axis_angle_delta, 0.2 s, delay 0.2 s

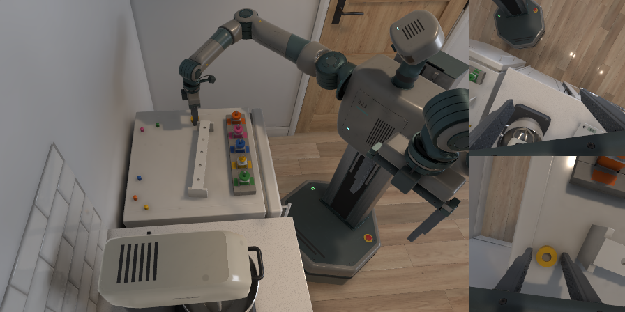R 443 -608 867, 0 1 -100, 47 88 1, 56. L 538 233 1351, 0 0 -100, 0 100 0, 128. Base. Camera 993 278 1940, -41 -45 -79, -77 64 3

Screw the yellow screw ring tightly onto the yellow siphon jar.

right position: 0.0 0.0 -0.2; rotation: 0.62 0.74 -0.27 0.1; gripper: 2.8
left position: 0.0 0.0 0.0; rotation: -0.72 -0.70 0.03 0.1
base: 0.0 0.0 0.0
